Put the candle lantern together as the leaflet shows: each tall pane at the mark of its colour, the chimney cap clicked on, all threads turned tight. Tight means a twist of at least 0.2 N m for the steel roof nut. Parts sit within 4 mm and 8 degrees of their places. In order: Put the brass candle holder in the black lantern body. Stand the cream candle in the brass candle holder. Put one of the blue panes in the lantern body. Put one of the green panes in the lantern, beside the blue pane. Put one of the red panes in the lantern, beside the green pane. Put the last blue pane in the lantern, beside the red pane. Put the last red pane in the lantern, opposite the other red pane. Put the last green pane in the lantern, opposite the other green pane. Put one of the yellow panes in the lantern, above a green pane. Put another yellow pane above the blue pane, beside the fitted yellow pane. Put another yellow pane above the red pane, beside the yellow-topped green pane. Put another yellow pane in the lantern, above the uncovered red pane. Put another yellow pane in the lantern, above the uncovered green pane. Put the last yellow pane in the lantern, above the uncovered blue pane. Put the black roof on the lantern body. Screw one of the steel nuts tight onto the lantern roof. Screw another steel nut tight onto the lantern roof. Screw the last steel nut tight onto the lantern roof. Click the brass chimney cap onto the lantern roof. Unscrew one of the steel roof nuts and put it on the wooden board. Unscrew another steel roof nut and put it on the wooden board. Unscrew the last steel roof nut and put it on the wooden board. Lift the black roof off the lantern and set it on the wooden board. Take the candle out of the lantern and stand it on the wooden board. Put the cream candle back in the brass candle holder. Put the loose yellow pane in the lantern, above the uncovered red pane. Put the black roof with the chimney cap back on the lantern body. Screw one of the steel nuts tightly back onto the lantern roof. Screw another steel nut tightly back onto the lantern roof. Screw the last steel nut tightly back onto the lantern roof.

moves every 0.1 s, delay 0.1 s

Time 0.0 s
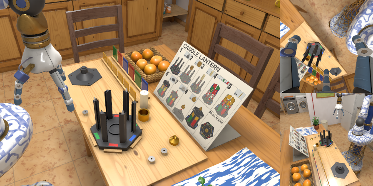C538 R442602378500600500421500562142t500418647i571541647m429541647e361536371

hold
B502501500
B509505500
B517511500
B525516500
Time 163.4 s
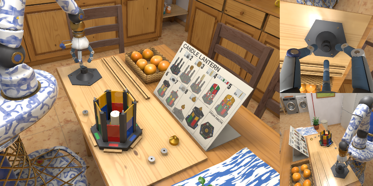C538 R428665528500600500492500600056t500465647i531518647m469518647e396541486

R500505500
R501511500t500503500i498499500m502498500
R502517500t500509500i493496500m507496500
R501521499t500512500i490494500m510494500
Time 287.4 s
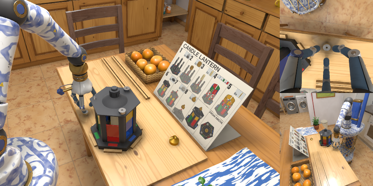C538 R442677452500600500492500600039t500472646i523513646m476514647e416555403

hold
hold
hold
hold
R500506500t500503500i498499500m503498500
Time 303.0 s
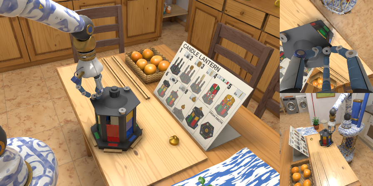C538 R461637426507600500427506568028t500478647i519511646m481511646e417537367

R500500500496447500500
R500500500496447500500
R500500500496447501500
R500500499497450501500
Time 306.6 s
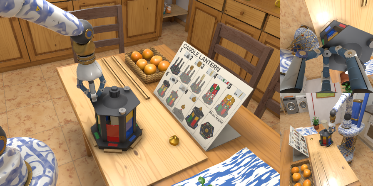C538 R460641425507600500593494463018t500484645i517508645m485508645e413537371

R503500500504557498500e493500505
R503500500504557499500
R503500500504557499500t500513494i480491489m518493490
R503499499504557498500t500504498i493497497m507498497
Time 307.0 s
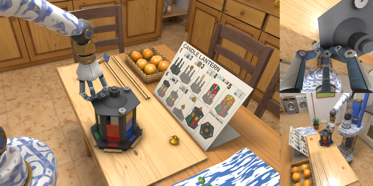C538 R460641426506600500531498405018t500484645i516509645m485508645e411538373

R503499499504553498500t500499500i501500500m500500501
R502500499502533499500t500499500m499500500
R502499499t500498500i502501500m499501500
R501497499
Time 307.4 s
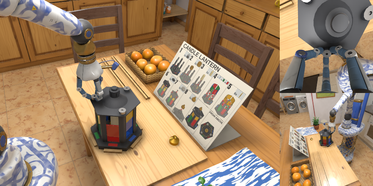C538 R460641426507600500461503408022t500482645i517509646m482509646e409538374

R501495499500496500500m501500499
R501494499500477500500
R501494500499457500500
R500496500498447501500
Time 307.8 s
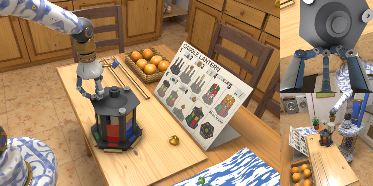C538 R461639426507600501474503404025t500481645i519510646m481510646e410537372

R500499500497446501500t500498501i500501500m500501500
R500500500496446500500t500497501m499501501
R500499500495446499500
R500499500495446499500i500500501m499501501
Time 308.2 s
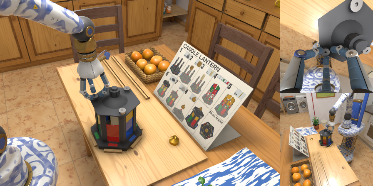C538 R461638426506600502552498415026t500480646i519511646m482510646e412537370

R500500500496447500500
R500500500496446501500
R500500500496446501500
R500500500497446501500
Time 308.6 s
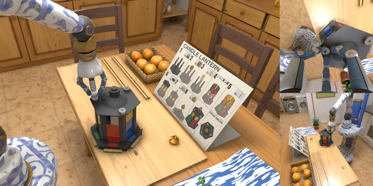C538 R461638425507600500598493481028t500478646i519511647m481511646e413537369

R499500500497446501500
R500500500497446500500
R500500500497446500500
R500500500496447500500
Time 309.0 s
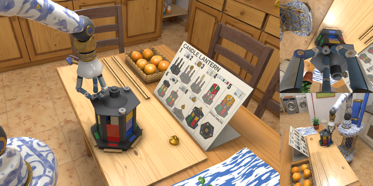C538 R461638426507600501580494560028t500478646i519511647m481511646e414537368

R500500500496447500500
R500500500496446500500
R500500500496446500500
R500500500497446501500
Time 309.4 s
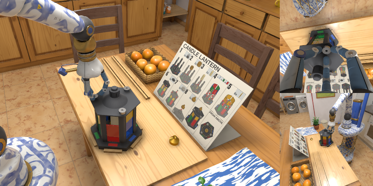C538 R461638426507600500511499599028t500478646i519511647m481511646e415537367

R500500500497446501500
R500499500496446500500e499500501
R500499500496446500500
R500500501497447500500
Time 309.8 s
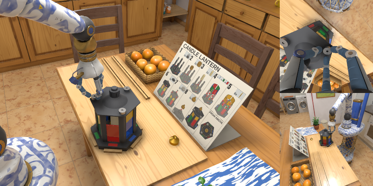C538 R461638425507600500434504575028t500478646i519511647m481511646e416537367

R500500500497446500500
R500500499497446500500
R500500500497446500500
R500500500497446500500
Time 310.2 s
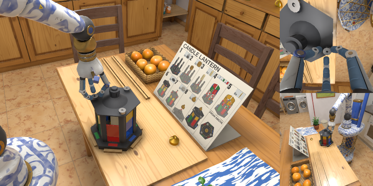C538 R461638426507600501400507502028t500478646i519511647m481511646e417537367

R500500500497450500500
R500500500498469500500
hold
hold
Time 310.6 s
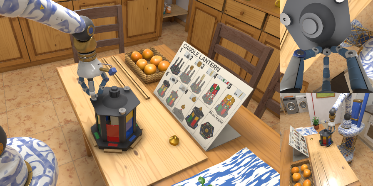C538 R461638426507600501421506439028t500478646i519511647m481511646e417537366

hold
R500499500500500500500
hold
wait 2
R500504500
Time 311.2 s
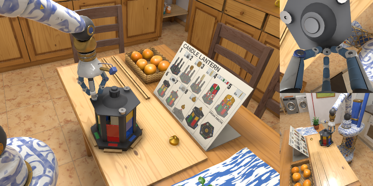C538 R461638426507600501422506438028t500478646i519511647m481511646e417537366

R499508499t500502500i497498499m502499500
R499507499t500504500m504498500
R500504500t500502501i499499500m502499500
Rt500505498i491495496m509495496
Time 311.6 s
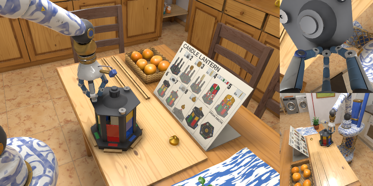C538 R461640425507600501422505438024t500481646i517510646m482510647e418537367

R500501500500504500500t500512494i482490490m518490490
R500500500501523500500t500515492i478488487m521488487
R501500500503543500500t500513493i480489488m519488488
R501500500503552499500t500513493i480489488
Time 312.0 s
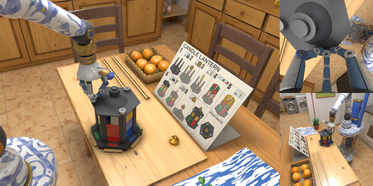C538 R460641426506600500409506458019t500483645i516509646m485510646e418537367

R501499500503554499500t500513493i479488487m518487488
R501499500504554500500t500514492i478488486m519486487
R501499500504554500500t500515492m520486486
R501499500503554500500i477488486m520485486
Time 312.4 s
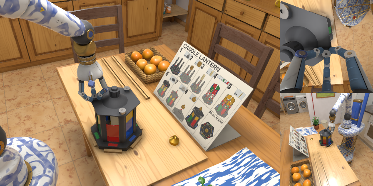C538 R460641425507600501408506538019t500483645i515509645m485510646e417537368

R501499500503554500500t500516491i476487485m521485485
R501499500504554499500t500517491
R501499500504554499500
R501499500504554500500i476486484m522485484e494501504
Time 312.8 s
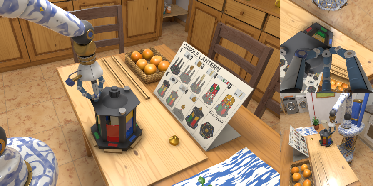C538 R460641426507600500466502594019t500483645i515509645m485510645e416537369

R501499500503554500500
R501499500503554499500
R502499500504554499500
R501499500504554499500
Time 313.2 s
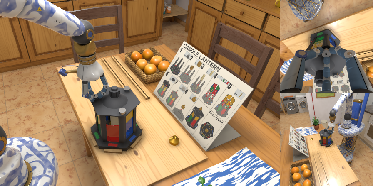C538 R460641426506600500546497589018t500483645i515508645m486509645e414537370

R501499500504554500500m520484485
R501499500504554500500
R501499500503554499500
R501500500503554499500
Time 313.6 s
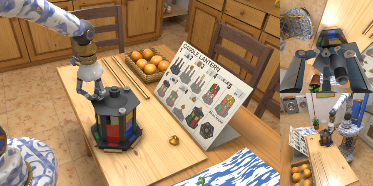C538 R460641426506600500596494526018t500482645i514508645m485509645e413537371

R501500500504554499500
R501499499504554499500
R500499500504554499500
R500500500503554499500t500518490i479486485m522485484
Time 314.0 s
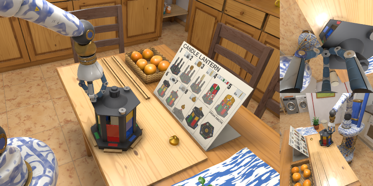C538 R461641426506600501584495446018t500482645i513509645m485508645e412538372

R500499500503554499500
R501499500504554499500
R501500500504554499500t500514493i484488490m517488489
R501499501504554500500t500505498i494496497m506496497
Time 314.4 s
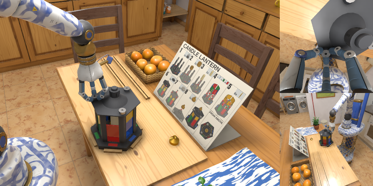C538 R460641425506600501517500401018t500482645i513509645m485508645e410538373

R501499501503550500500t500499500i500501500m499500500
R501499501502531499500i501501500m499500500
R501499501t500498500i501500500m499500500
R501497500500501500500t500498500i501500499
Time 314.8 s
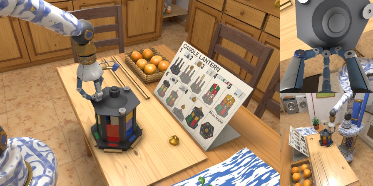C538 R460641425507600501460503409023t500480645i515510646m483511646e408538375

R501495500500496500500
R500494500499477500500t500501500
R500494500498457500500t500501500m501498499
R501496500498448501500
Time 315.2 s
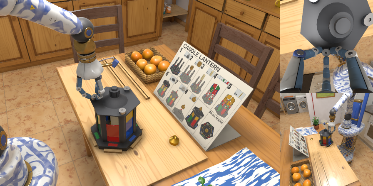C538 R461639426507600501483502402024t500479645i516510645m482510646e408538373

R500498500497446501500t500498501i503501501m499501500
R500500500496447500500i503501502m499501501
R500500500495447499500
R500500500495446499500
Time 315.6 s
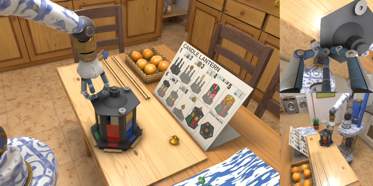C538 R461638426506600501560497420027t500478646i518511646m481510646e411537371

R500500500496446500500
R500500500497447501500
R500500500497447501500
R500500500496447501500e500500501
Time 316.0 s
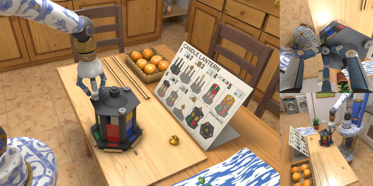C538 R461638426507600500599494490028t500478646i519511647m481510647e412537370

R500500500496446501500
R500500501497446501500
R500499500497447500500
R500499500497447500500
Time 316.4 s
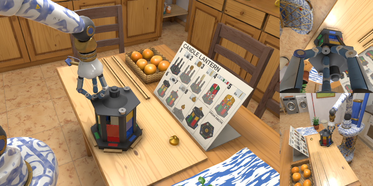C538 R461638426506600500575495566028t500478646i519511647m481510647e413537370

R499500500497447501500
R500500500496447501500
R500500500496446500500
R500500500497446500500
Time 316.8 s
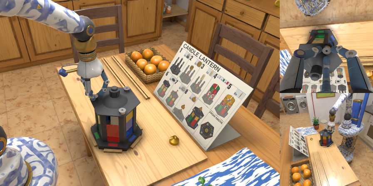C538 R461638426506600500503500600028t500478646i519511647m481510647e414537369

R500500500497447501500
R500500500496447501500
R500500500497447500500
R500500500497447500500
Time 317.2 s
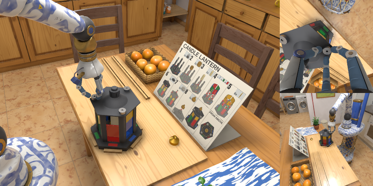C538 R461638426506600500429505570028t500478646i519511647m481510647e416537368

R500500500497446500500
R500500500497446501500
R500499500497447501500
R500499500497447500500
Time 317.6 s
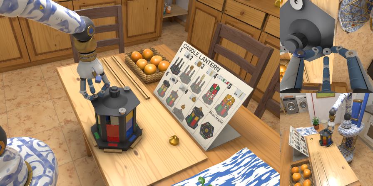C538 R461638426506600500400506495028t500478646i519511647m481510647e417537367

R500500500497450500500
R500500500498469500500
hold
R500500500500499500500
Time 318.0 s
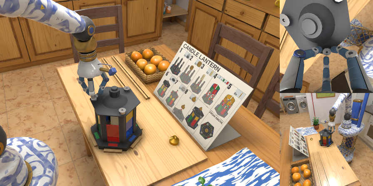C538 R461638426506600500419505441028t500478646i519511647m481510647e417537367

hold
hold
R500504499e497500503
R499508499t500502500i497498500m503499500
R499507500t500502499i496497498m504498498
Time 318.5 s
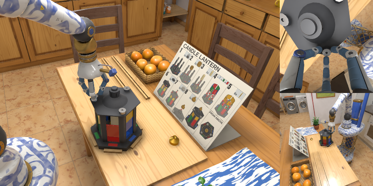C538 R461639425506600500419505441028t500478646i519511647m481510647e417537367

R500504500t500512495i485491492m515492492
Rt500503500i500499500m500500501
R500500500500504500500t500508497i487493494m512493494
R500500500501523500500t500517491i475486484m525486484
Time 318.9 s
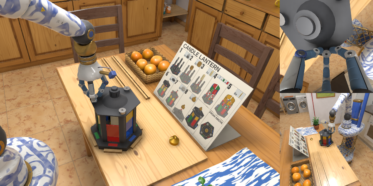C538 R461641425506600500419505442022t500482646i517509646m483510646e417537368

R500501500503543499500t500524485i468482475m532482475
R501500500503552499500t500518490i473487482m526485482
R501500500503554500500t500519490i472488482m527483481
R500500501503554499500t500518490i472490482m526483481
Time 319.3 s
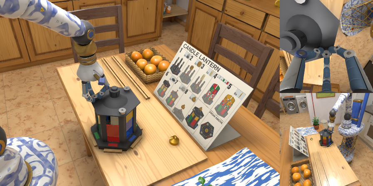C538 R461641425506600500400506503018t500484644i516506645m485510645e417537369

R500500500503554499500
R501500501504553499500
R501499501504554499500
R501499501503554500500i471491482m525482481
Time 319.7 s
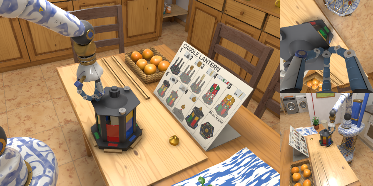C538 R460641425507600500434504575018t500484645i516506645m485510645e416537369

R501500501503554500500
R501499500504554499500
R502499500504554499500
R502499500503554499500
